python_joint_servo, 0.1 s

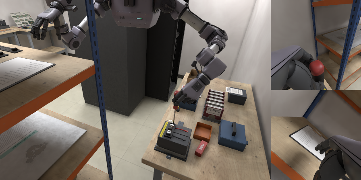R joints 38 23 123 -155 107 -170, 536 -223 543, 26 -2 -97, 97 5 26, 96, tips 15 -12 123, 26 105 124, 5 106 125, -16 106 122, -40 102 103. L joints -8 60 105 91 -54 -3, 440 398 287, -12 -48 -87, -97 26 -1, 24, tips 15 -26 124, 22 -66 125, 5 -65 125, -12 -43 56, -28 -41 51. Torso joints 749. Base. Camera 1145 476 755, -79 -33 -52, -39 92 0
right.servo_j([0.669, 0.403, 2.144, -2.712, 1.859, -2.965])
right.gripper.move(0.096)
right.move_thumb(0.015, -0.012, 0.123)
right.move_index(0.026, 0.105, 0.124)
right.move_middle(0.005, 0.106, 0.125)
right.move_ring(-0.016, 0.106, 0.122)
right.move_little(-0.040, 0.102, 0.103)
left.servo_j([-0.133, 1.051, 1.825, 1.590, -0.935, -0.056])
left.gripper.move(0.024)
left.move_thumb(0.015, -0.026, 0.124)
left.move_index(0.022, -0.066, 0.125)
left.move_middle(0.005, -0.065, 0.125)
left.move_ring(-0.012, -0.043, 0.056)
left.move_little(-0.028, -0.041, 0.051)
torso.move(0.749)
base.move(0.000, 0.000, 0.000)

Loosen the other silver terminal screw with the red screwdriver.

right.servo_j([0.670, 0.404, 2.143, -2.710, 1.858, -2.964])
left.servo_j([0.190, 0.850, 1.573, 1.626, -1.482, -0.462])
left.gripper.move(0.009)
left.move_thumb(0.020, -0.064, 0.108)
left.move_index(0.021, -0.046, 0.118)
left.move_middle(0.005, -0.047, 0.117)
left.move_little(-0.028, -0.041, 0.050)
